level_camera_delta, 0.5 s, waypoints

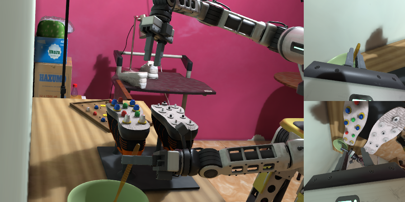R 28 214 1170, -7 88 -46, 65 39 65, 40. L -13 413 862, -99 3 -10, -8 46 89, 7. Base. Camera 1350, 3 28 96, 99 -12 0

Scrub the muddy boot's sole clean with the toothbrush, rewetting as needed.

R499501501500500501500 L500525500500500500493 B500500500
